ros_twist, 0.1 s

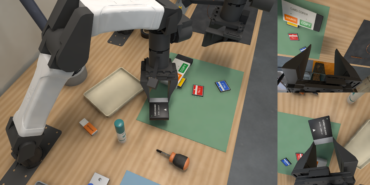R 328 -18 858, 11 -24 -96, -93 -37 -1, 54. L 399 239 913, -4 0 -100, 0 100 0, 75. Camera 452 -402 1417, -27 54 -80, 92 40 -3

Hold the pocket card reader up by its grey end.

right_twist: {linear: {x: -0.058, y: 0.009, z: 0.041}, angular: {x: -0.03, y: -0.04, z: 0.67}}
right_gripper: {position: 0.044}
left_twist: {linear: {x: 0.000, y: 0.000, z: 0.000}, angular: {x: 0.00, y: 0.00, z: 0.00}}
left_gripper: {position: 0.075}
